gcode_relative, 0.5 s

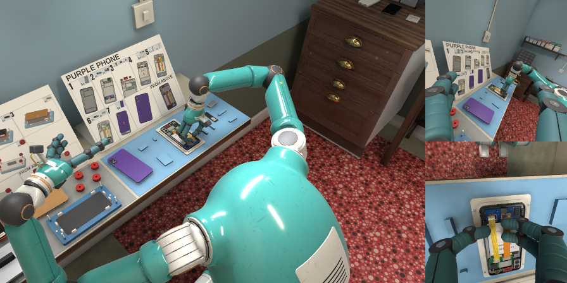R 462 -133 16, 1 16 -99, 1 99 16, 15, tips 0 -17 130, 12 15 131, -12 15 130. L 448 269 290, 42 -91 -7, -85 -42 31, 126, tips 0 75 145, 12 -74 147, -12 -74 147. Base. Camera -226 504 967, 47 -52 -72, -71 -70 4

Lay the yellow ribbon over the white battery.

T1 G91 G1 X-0.1 Y-2.4 Z3.5 A0.0 B0.0 C0.0 S13.9
T1 M100 (thumb) 0.0 1.0 0.2
